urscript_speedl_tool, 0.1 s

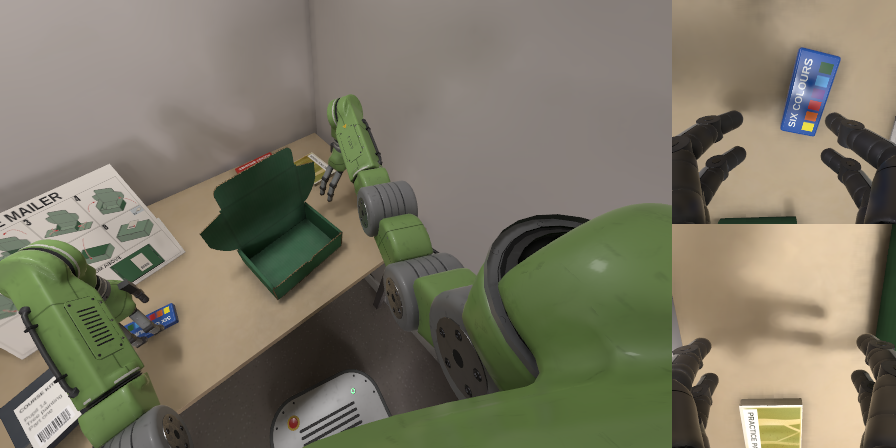R 24 628 619, 0 100 0, -74 0 -67, 126, tips 18 -72 147, 18 72 147, -18 72 147, -18 -72 147. L -438 611 178, 0 100 2, -68 -2 74, 71, tips 19 43 146, 18 -44 146, -18 -44 147, -18 44 147. Base. Camera 715, 0 81 59, 100 0 0

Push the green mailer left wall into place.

speedl(in_tool([0.003, -0.008, 0.002, 0.00, 0.00, 0.00]), a=5) # right
rq_move(1) # right
set_thumb([0.000, 0.000, 0.000]) # right
set_index([0.000, 0.000, 0.000]) # right
set_middle([0.000, 0.000, 0.000]) # right
set_ring([0.000, 0.000, 0.000]) # right
speedl(in_tool([-0.169, -0.070, -0.022, -0.09, -0.01, -1.22]), a=5) # left
rq_move(143) # left
set_thumb([0.000, 0.075, -0.050]) # left
set_index([0.000, -0.115, -0.040]) # left
set_middle([0.000, -0.115, -0.040]) # left
set_ring([0.000, 0.115, -0.040]) # left
set_base([0.000, 0.000, 0.00])
